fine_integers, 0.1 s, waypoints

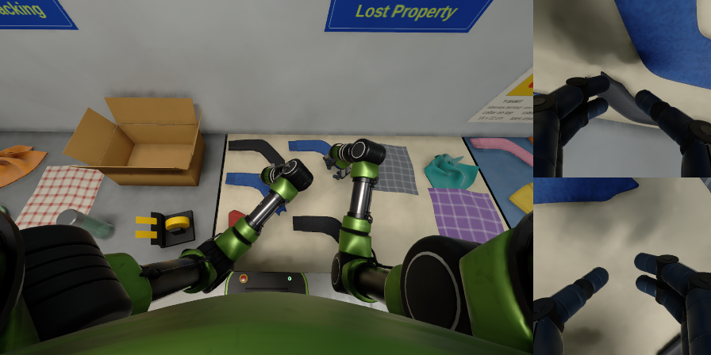R 521 -271 876, 5 -7 -100, -77 -63 0, 24, tips 0 -21 146, 12 20 146, -12 20 147. L 501 -31 878, 50 -5 -86, -3 100 -8, 23, tips 0 20 145, 12 -19 147, -12 -20 147. Base. Head 0 62. Camera 97 -1 1622, 47 0 -88, 0 -100 0
52140,-27057,87583,28012,-13258,1217,2376,0,-2124,14563,1151,1952,14614,-1152,1973,14674,50093,-3069,87792,-734,26174,-968,2307,0,2047,14517,1152,-1945,14666,-1151,-1994,14656,0,0,0,2,10836

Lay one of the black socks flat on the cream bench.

52684,-25132,87446,28058,-13284,1204,2379,0,-2151,14571,1152,2015,14591,-1151,1998,14600,52092,-795,87670,-822,26183,-1008,2331,0,2007,14506,1152,-1927,14671,-1152,-1975,14567,20,-41,-1,28,10831
